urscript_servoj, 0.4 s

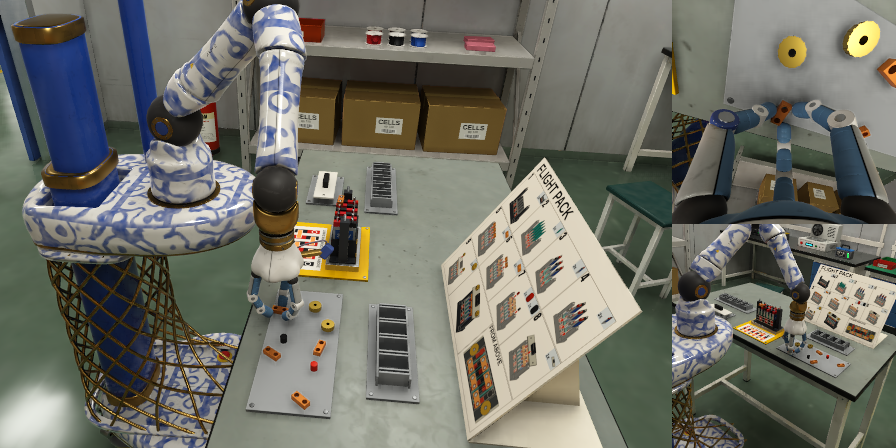R joints 11 39 -44 122 46 37 12, 317 -284 14, 0 0 -100, -17 -99 0, 22, tips 0 -19 146, 17 10 146, -16 10 147. Torso joints 527. Base. Camera 439 -1007 658, -3 85 -53, 100 6 4
servoj([0.1996, 0.6733, -0.7644, 2.1322, 0.8033, 0.6518, 0.2087])
rq_move(216)
set_thumb([0.000, -0.019, 0.146])
set_index([0.017, 0.010, 0.146])
set_middle([-0.016, 0.010, 0.147])
set_torso([0.527])
set_base([0.000, 0.000, 0.0000])

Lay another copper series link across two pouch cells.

servoj([0.2007, 0.6802, -0.7600, 2.1320, 0.8075, 0.6458, 0.2083])
rq_move(246)
set_thumb([0.000, -0.015, 0.145])
set_index([0.013, 0.008, 0.145])
set_middle([-0.011, 0.006, 0.145])
set_base([0.000, 0.000, -0.0002])
